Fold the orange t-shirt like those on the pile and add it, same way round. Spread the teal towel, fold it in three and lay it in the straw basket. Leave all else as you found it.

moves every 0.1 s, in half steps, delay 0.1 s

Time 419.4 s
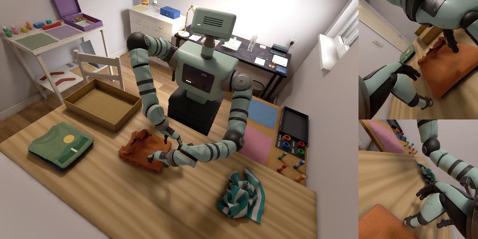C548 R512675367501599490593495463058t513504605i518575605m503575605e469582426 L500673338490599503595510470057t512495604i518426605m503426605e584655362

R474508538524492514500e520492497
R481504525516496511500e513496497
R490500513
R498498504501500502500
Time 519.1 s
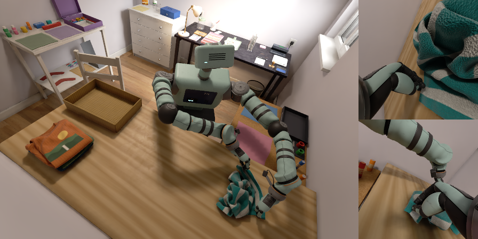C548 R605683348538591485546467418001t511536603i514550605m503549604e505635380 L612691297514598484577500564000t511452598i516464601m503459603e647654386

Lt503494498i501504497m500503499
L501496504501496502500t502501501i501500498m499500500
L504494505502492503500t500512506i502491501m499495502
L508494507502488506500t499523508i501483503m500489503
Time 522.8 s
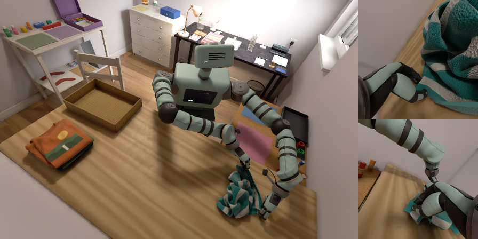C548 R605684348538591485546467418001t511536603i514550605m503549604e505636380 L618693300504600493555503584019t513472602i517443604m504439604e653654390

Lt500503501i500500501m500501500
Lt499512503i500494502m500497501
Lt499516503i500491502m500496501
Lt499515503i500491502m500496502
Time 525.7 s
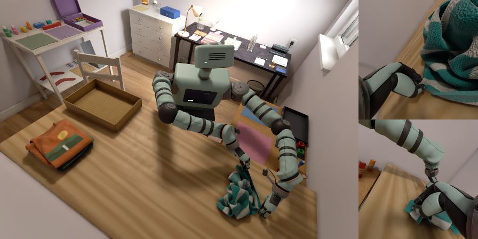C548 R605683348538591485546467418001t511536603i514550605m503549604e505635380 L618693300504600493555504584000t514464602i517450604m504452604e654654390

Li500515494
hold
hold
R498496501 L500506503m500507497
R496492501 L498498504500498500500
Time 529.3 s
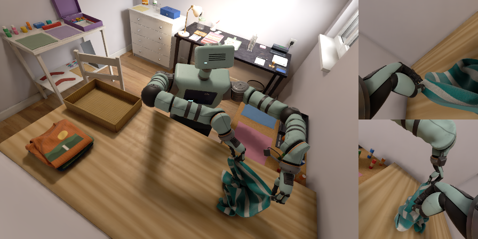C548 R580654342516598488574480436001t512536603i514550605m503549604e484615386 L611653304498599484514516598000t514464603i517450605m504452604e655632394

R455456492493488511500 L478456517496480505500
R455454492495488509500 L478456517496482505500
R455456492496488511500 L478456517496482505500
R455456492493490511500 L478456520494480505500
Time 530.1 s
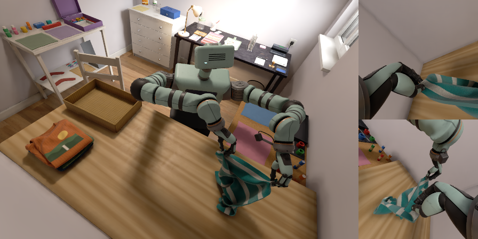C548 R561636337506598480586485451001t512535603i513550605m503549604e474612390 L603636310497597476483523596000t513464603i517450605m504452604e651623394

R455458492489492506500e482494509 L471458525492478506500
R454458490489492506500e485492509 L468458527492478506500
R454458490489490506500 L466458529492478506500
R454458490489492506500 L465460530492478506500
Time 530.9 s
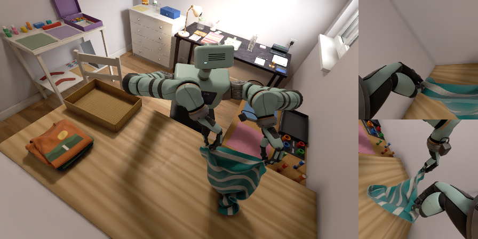C548 R541619331501594465593486465001t512536603i513550605m503549604e466610394 L589618321497593463451531581000t513463602i517450605m504452605e639609395

R465468491491494505500 L470468526494482505500
R474476492492496503500 L477476523495488504500
R483484498495496504500 L485482517497492502500
R493490501
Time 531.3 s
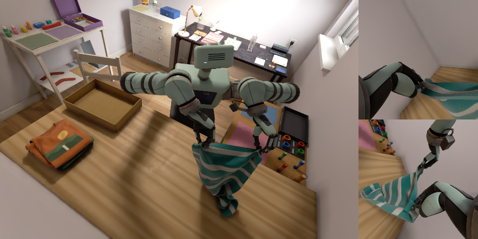C548 R532612328500591458595487471001t512536603i513550605m503549604e464610395 L582611327499591458439533572000t513463602i517450605m504452605e631601397

hold
Lm500508496
hold
hold
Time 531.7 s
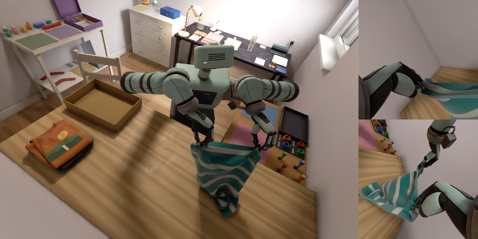C548 R532611328499591458595488472001t512536603i513550605m503549604e464610395 L582611327499591458438533572000t513463602i517450605m504452605e631601397

hold
R502496503
hold
R502496503
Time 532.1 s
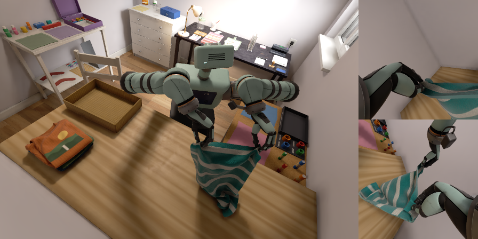C548 R532611328499591458595488472001t512536603i513550605m503549604e465609395 L581611327499591458438533572000t513463602i517450605m503452605e631601397

hold
hold
hold
hold
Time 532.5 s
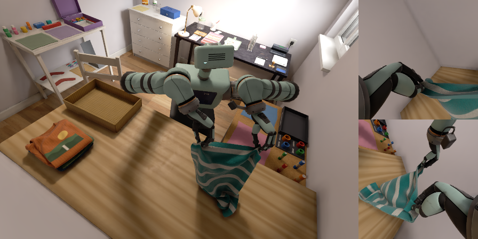C548 R532611328499591458595488472001t512536603i513550605m503549604e465609395 L582611327499591458438533572000t513463602i517450605m503452605e631601397

R501494504 L501494504
R499484506e505496496 L502484506e496484505
R501472507e508490497 L502472506e496470511
R499462508497500500500e510480500 L500462510497500500500e494462512
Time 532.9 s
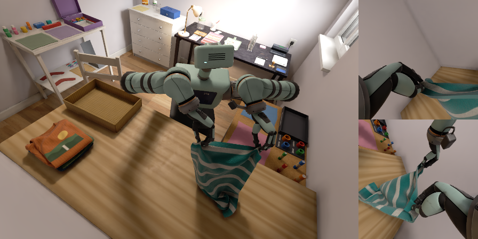C548 R532609328499591458595488472001t512536603i513550605m503549604e465608395 L582608327499591458438533572000t513463602i517450605m503452605e631597399

R501456507e513476500 L500456510e491460512
R501448504e521468501 L501448504e489456511
R500450503e521466501 L501450502e489458509
R501454502e518466504 L500454500e489462506
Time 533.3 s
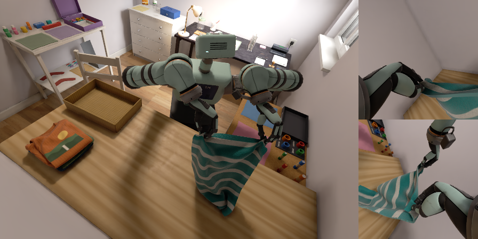C548 R532598329500590457595487472001t512536603i513550605m503549604e468600396 L582598329500590457438534571000t513463602i517450605m503452605e629586402

R501458502e516464505 L501458502e491462507
R500462503e514468505 L500462503e492466506
R500460503e515470503 L500460503e492468503
R500458503e515466503 L500456503e491464505
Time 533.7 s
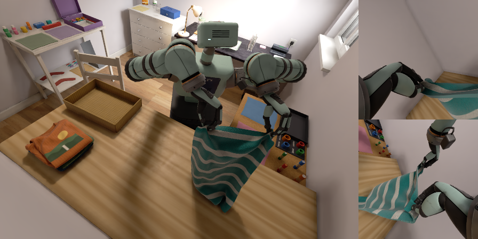C548 R532590329500590457595487472001t512536603i513550605m503549604e470594397 L582590328500590457438534571000t513463602i517450605m503452605e628580404

R501460502e514466505 L500460503e494464505
R501460502e515464503 L500460503e492464503
R498454501e516460505 L501454502e491462505
R500458503e516462505 L501458502e491464505
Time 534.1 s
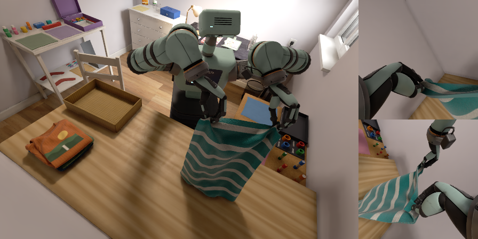C548 R532580329500590457595487472001t512536603i513550605m503549604e474583399 L582580328500590457439534571000t513463602i517450605m503452605e626568406

R500462503e515468503 L501464502e492468503
R501466502e514470502 L501466502e493472501
R501462502e515468503 L500462503e493470501
R501462502e514468502 L500462503e493470501
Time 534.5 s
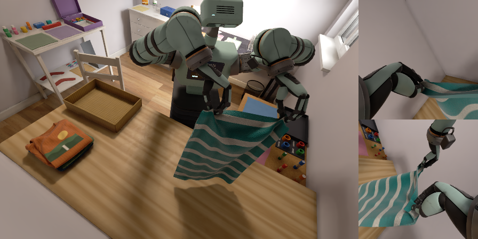C548 R532573329500590457595487472001t512536603i513550605m503549604e476578400 L582573328500590457438534571000t513463602i517450605m503452605e625563407

R500462503e517466502 L501460502e493468501
R500466503e514470502 L501464502e494470499
R500466503e513470500 L500466503e493472498
R501464502e516468501 L500464503e493472498
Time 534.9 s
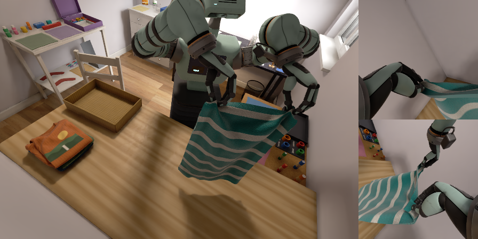C548 R532565329500590457595487472001t512536603i513550605m503549604e478570401 L582565328500590457438534571000t513463602i517450605m503452605e624555408

R501464502e516468501 L501464502e493472498
R500468503e514472499 L501468502e495474496
R500472503500500500500e510476497 L501472502e496476495
R500480503e505484496 L501480502500500500500e499480493
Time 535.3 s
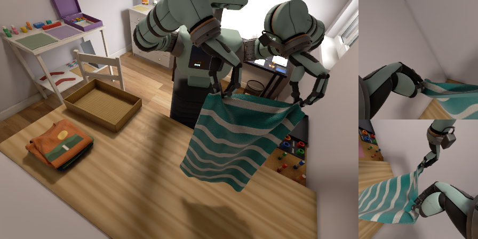C548 R532557328500590457595487472001t512536603i513550605m503549604e480563401 L582557327500590457438534571000t513463602i517450605m503452605e624547408

Re506494495 Le499492493
R500498503 L500498503
hold
R500494503500500500500
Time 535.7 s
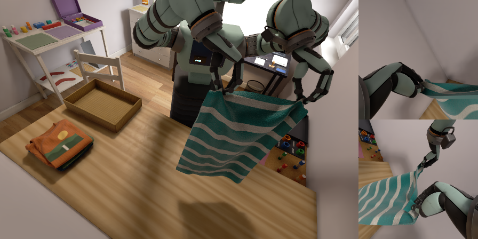C548 R532556328500590457595487472001t512536603i513550605m503549604e480562401 L582556327500590457438533571000t513463602i517450605m503452605e624546408

R501494504
hold
hold
hold
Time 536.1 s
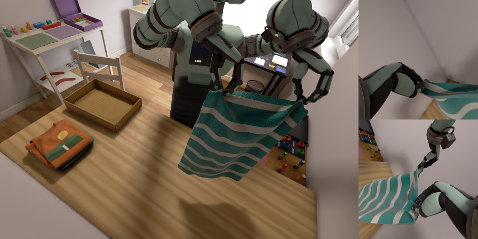C548 R532556328500591457595487472001t512536603i513550605m503549604e480562401 L582556327500590457438533571000t513463602i517450605m503452605e624546408

hold
hold
hold
hold
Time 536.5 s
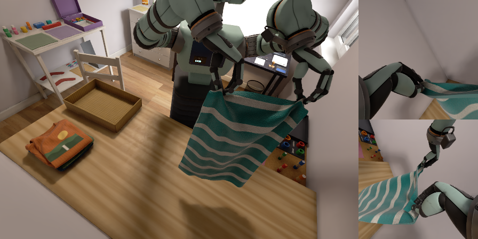C548 R532556328500590457595487472001t512536603i513550605m503549604e480562401 L582556327500590457438533571000t513463602i517450605m503452605e624546408

hold
hold
hold
hold
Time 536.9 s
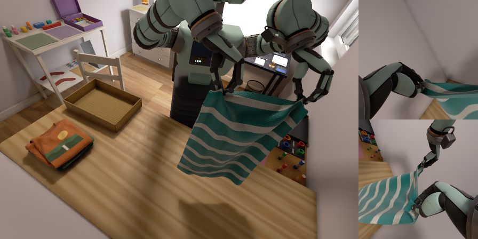C548 R532556328500590457595487472001t512536603i513550605m503549604e480562401 L582556327500590457438533571000t513463602i517450605m503452605e624546408

hold
hold
hold
hold
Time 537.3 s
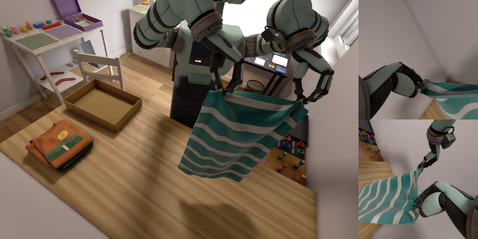C548 R532556328500590457595487472001t512536603i513550605m503549604e480562401 L582556327500590457438533571000t513463602i517450605m503452605e624546408

hold
hold
hold
hold
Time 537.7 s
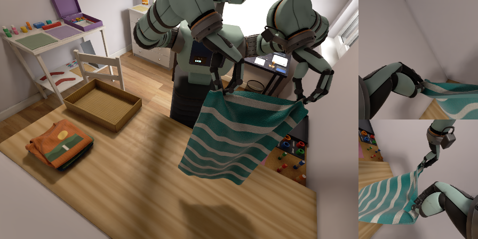C548 R532556328500590457595487472001t512536603i513550605m503549604e480562401 L582556327500590457438533571000t513463602i517450605m503452605e624546408

hold
hold
hold
hold
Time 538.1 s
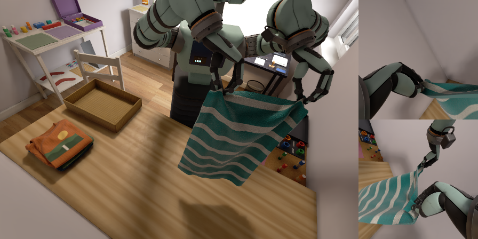C548 R532556328500590457595487472001t512536603i513550605m503549604e480562401 L582556327500590457438533571000t513463602i517450605m503452605e624546408

hold
hold
hold
hold
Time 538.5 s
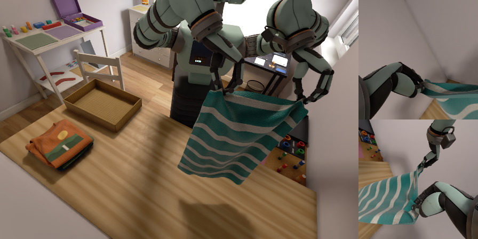C548 R532556328500590457595487472001t512536603i513550605m503549604e480562401 L582556327500590457438533571000t513463602i517450605m503452605e624546408

hold
hold
hold
hold
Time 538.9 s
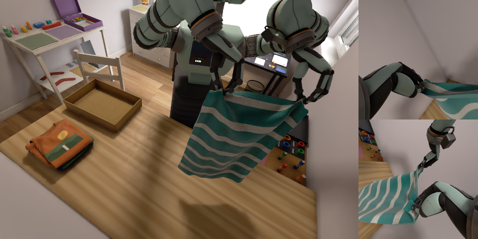C548 R532556328500590457595487472001t512536603i513550605m503549604e480562401 L582556327500590457438533571000t513463602i517450605m503452605e624546408

hold
B500500496
B502501485
B503502470
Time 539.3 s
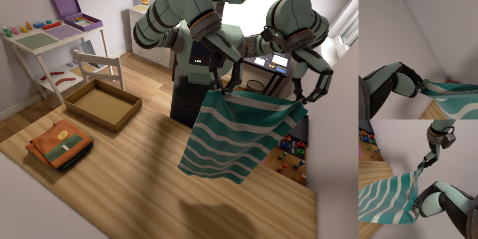C548 R530556328499590457595487470001t512536603i513550605m503549604e479562402 L579556327499590457440533573000t513463602i517450605m503452605e623546406

B504503456
B506504444
B507504436
B507504432
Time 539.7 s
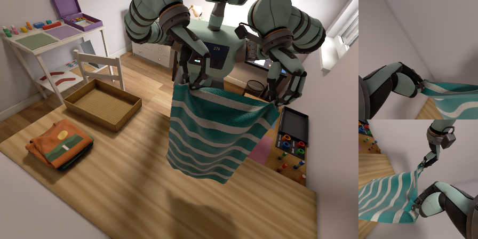C548 R510556331493590458590487457001t512535603i513550605m503549604e472562409 L559556322493590458451533580000t513463602i517450605m503452604e615546397

B507504431
L501496507500500500500 B507504434
B506504440
B505504448
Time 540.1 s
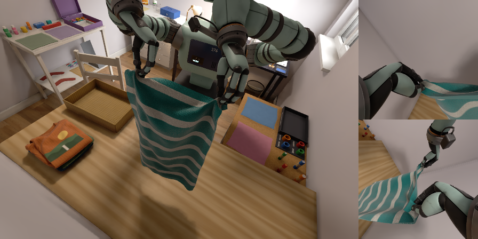C548 R482556339484590460579487440001t512535603i514550605m503549604e461562424 L528556320484591461468533589000t513463603i517450605m503452604e598546382

B504503460
B502501474
B501500489
hold
